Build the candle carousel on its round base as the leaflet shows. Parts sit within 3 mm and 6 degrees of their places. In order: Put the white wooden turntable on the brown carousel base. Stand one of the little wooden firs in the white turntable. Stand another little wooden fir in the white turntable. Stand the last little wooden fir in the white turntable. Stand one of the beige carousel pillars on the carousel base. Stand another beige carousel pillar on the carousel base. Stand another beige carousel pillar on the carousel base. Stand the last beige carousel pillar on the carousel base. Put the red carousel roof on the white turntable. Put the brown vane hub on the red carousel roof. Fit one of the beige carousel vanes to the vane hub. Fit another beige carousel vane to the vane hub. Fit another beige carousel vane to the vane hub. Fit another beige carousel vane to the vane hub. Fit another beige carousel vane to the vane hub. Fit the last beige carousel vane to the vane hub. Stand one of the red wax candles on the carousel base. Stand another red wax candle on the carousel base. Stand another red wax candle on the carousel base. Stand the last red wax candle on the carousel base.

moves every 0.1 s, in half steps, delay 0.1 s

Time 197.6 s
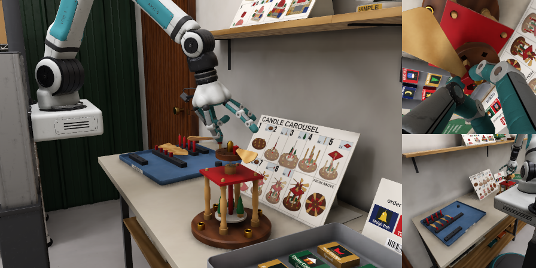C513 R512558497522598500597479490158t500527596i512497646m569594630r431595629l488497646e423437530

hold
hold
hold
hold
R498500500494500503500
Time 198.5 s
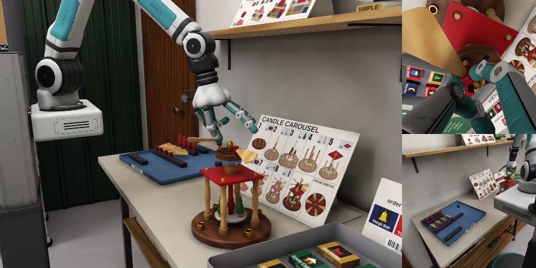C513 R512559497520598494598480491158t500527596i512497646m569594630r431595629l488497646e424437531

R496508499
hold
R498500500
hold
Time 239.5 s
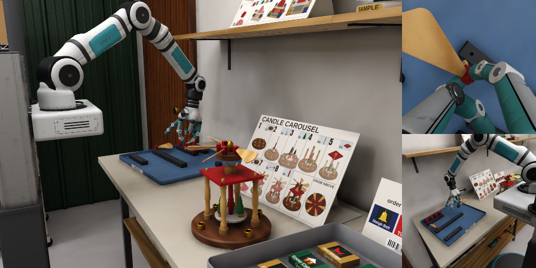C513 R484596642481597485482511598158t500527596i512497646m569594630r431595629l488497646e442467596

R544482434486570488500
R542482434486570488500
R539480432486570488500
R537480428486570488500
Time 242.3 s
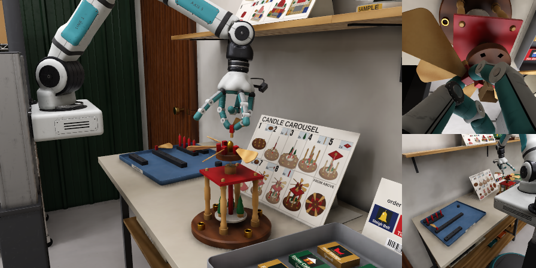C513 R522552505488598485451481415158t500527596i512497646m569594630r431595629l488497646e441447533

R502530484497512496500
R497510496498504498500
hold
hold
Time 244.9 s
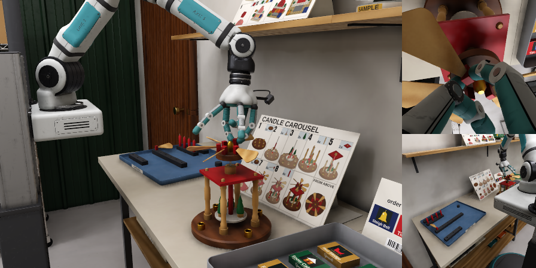C513 R523562502490598483444480419158t500527596i512497646m569594630r431595629l488497646e444449532

R498504498
hold
R498498500
hold
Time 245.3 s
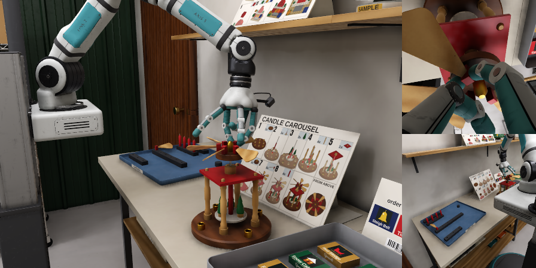C513 R523563502490598483443480420158t500527596i511497646m569594630r431595629l487497646e444449532

Rt500500501i503499500l497499500
Rt500501502
Rt500501502i504499500l496499500
Ri504499500l496499500
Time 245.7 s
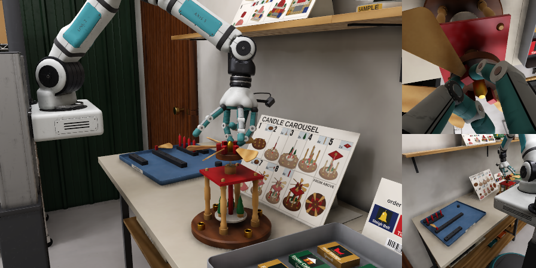C513 R523563502490598483443480420158t500527598i514496646m569594630r431595629l485496646e444449532

Rt500499499i503499500l497499500
Rt500499499i503498500l497498500
Rt500499499i503498500l496498501
Ri504498501
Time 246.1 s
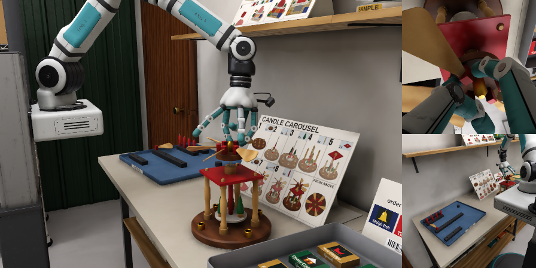C513 R523563502490598483443480420158t500527597i517495646m569594630r431595629l482494646e444449532

Rl498499500
Rt500501502
Rt500501501
Rt500500498
Rt500499499
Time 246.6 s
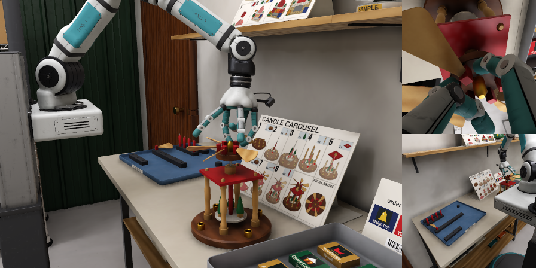C513 R523563502490598483443480420158t500527597i520494647m569594630r431595629l479493646e444449532

R498494500t500500501
R498472500
R496448503500498500500t500501502
R488444516502480502500t500501502
R482454531507460505500
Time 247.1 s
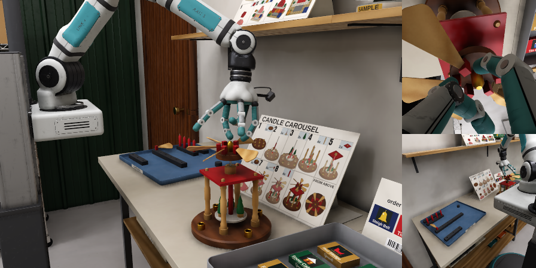C513 R523556502490598483445481419158t500528599i520494647m569594630r431595629l479493646e440446533

R476478544509444507500t500500499
R473500552509432507500
R469508555509428507500
R471508554509428507500t500500501
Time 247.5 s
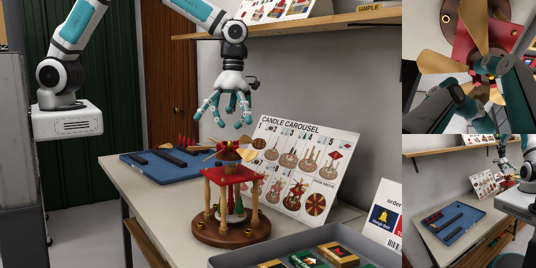C513 R518553513492599485487484402158t500528599i520494647m569594630r431595629l479493646e434441538

R469510555509428507500
R468514559509428507500
R468516563507428505500
R467520567507428505500t500500499
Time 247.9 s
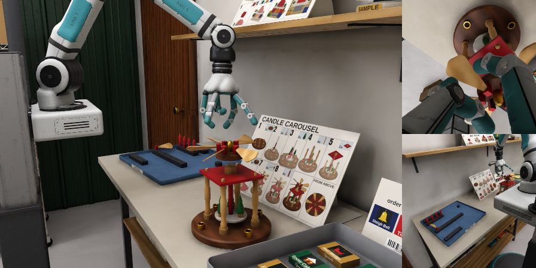C513 R512556525495599488542491409158t500528600i520494647m569594630r431595629l479493646e429438542

R464524576507428505500
R461530584507428505500
R458536592505428507500t500500501
R455540599505428507500
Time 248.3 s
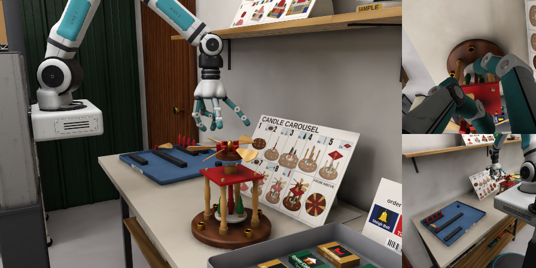C513 R504562543497599490583497445158t500528599i520494647m569594630r431595629l479493646e426437547

R455542603505428505500
R455542603505430505500
R455544603505430505500t500500499
R455544603507428505500
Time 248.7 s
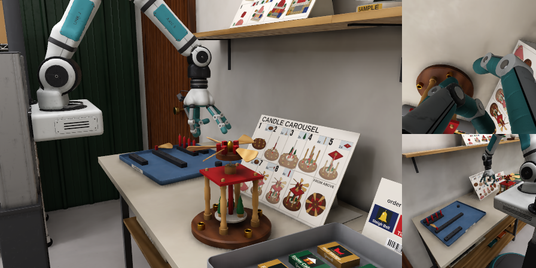C513 R495572566497599490600502497158t500528600i520494647m569594630r431595629l479493646e426438556

R455542603507428505500
R455542601505428505500
R457542601505428505500t500500501
R457544603505428505500
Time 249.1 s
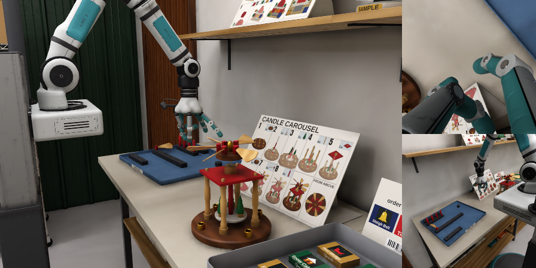C513 R485581589498600492586506550158t500528599i520494647m569594630r431595629l479493646e429441567

R457544603504428503500
R457542603504428503500t500500499
R457542603504428503500
R457542603506428503500
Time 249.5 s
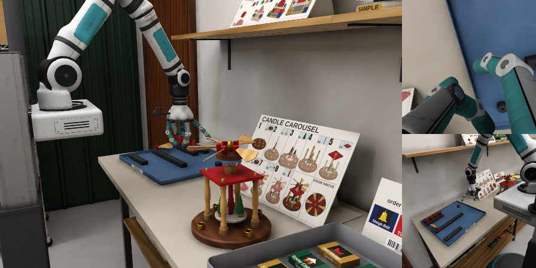C513 R476591612499600493547507588158t500528599i520494647m569594630r431595629l479493646e430447581

R457542603504428503500
R457542601504428503500t500500501
R457544603504428503500
R457542603504428501500
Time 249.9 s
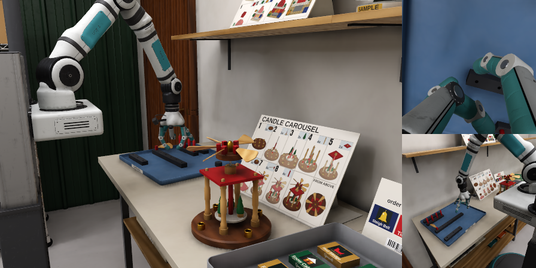C513 R466601636500600495493505600158t500528600i520494647m569594630r431595629l479493646e429456596

R459536598504428501500t500500499
R460528592503428504500
R463518586503428504500
R467508581503428504500t500500501
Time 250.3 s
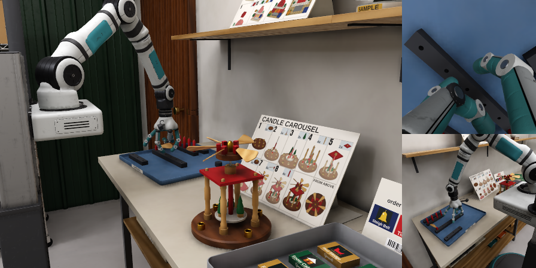C513 R457609657500600496441503581158t500528599i520494647m569594630r431595629l479493646e425466608

R468498575503428506500
R469492571503428508500
R473486568503428508500
R473482566501428506500t500500499
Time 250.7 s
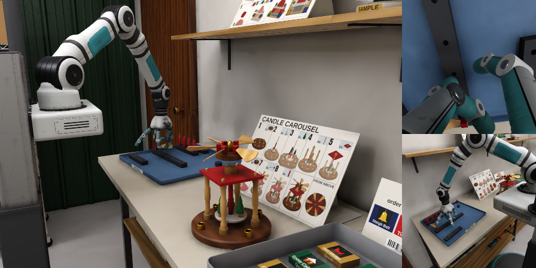C513 R450609674497600496407499538158t500528600i520494647m569594630r431595629l479493646e421472614

R474478562503428506500
R474476560503428508500
R474476560503428510500
R474480560503430510500t500500501
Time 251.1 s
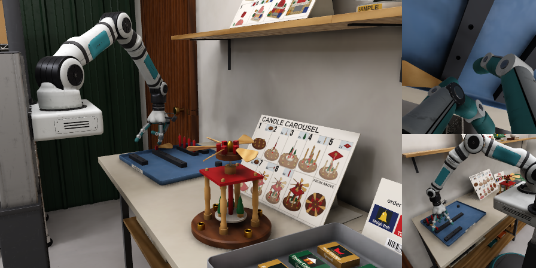C513 R444605689494600495402493484158t500528599i520494647m569594630r431595629l479493646e418478619

R480506547503442508500
R484532532505458505500
R490528515502478502500t500500499
R496508503502492500500
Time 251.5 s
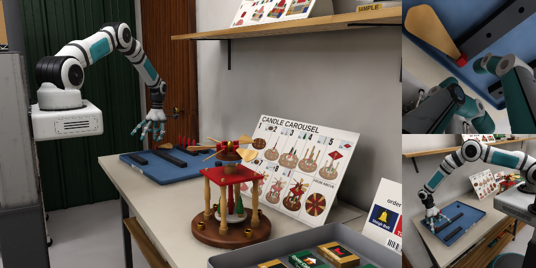C513 R440608699491599494416489447158t500528600i520494647m569594630r431595629l479493646e417487624

hold
R501496496t500500501
hold
R500498498
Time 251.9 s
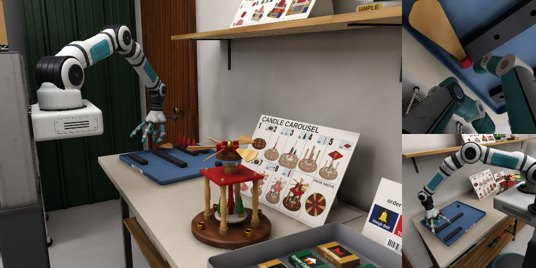C513 R440608699491599494417490446158t500528599i520494647m569594630r431595629l479493646e417487623

R500508498500502500500t500500499
R501524496t500499500
R501532496500502500500t500499500
R500528498t500499499
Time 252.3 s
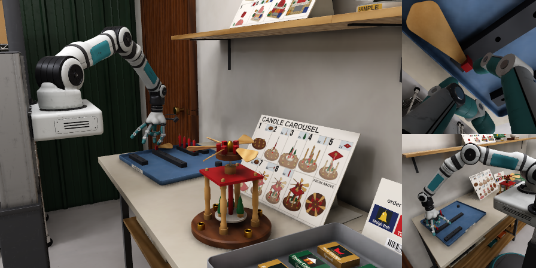C513 R441612699491599494416489447158t500528600i520494647m569594630r431595629l479493646e418490624

R499518496t500500498
R499506496
Rt500501500
hold
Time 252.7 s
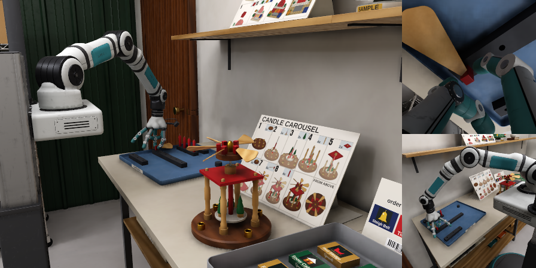C513 R441615699491599494416489447158t500527598i520494647m569594630r431595629l479493646e418492625

Rt500499499
Rt500499500
Rt500499499
R499496496
hold
Rt500501501
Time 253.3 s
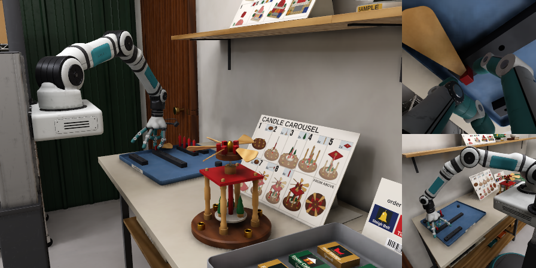C513 R441615699491599494416490447158t500527597i520494647m569594630r431595629l479493646e418492625

hold
Rt500500499
Rt500499499i496501500l504501500
Rt500499499
hold
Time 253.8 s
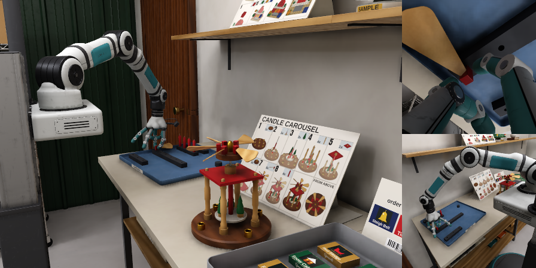C513 R441615699491599494416489447158t500527597i518494647m569594630r431595629l481494647e418492625

Rt500500501i495501499l504501500
Ri495502499l504501500
Ri495502499l504502500
Rt500500498i494502498l505502498
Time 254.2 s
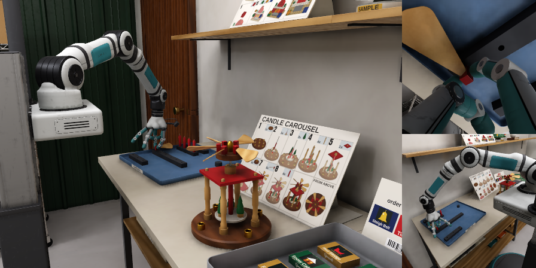C513 R441615699491599494416489447158t500527598i513496646m569594630r431595629l485495647e418492625

Ri494502497l506502498
Ri493502497l507502497
Ri493502496
Rt500500502
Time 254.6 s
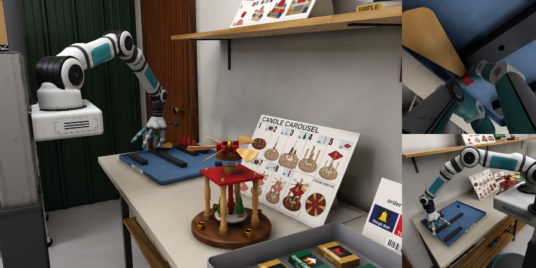C513 R441615699491599494416489447158t500527596i511497646m569594630r431595629l487497647e418492625

hold
Rt500501503i494500497
R499494496t500501501
R499472494500502500500
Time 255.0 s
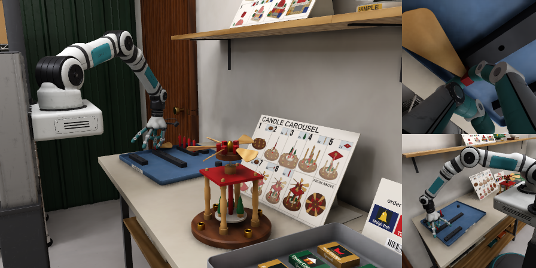C513 R441615699491599494416489447158t500528599i511497646m569594630r431595629l487497647e418491625

R501448492500506500500
R505430475500526498500
R510422454497548496500
R514422442495564495500
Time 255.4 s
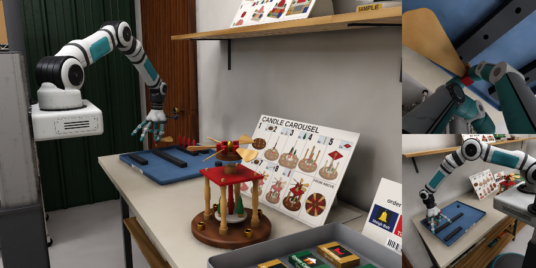C513 R442602694492600496407491465158t500528598i511497646m569594630r431595629l487497647e417478619

R518428435493570495500
R517432433495572495500
R517432433495572495500
R515432433496572497500
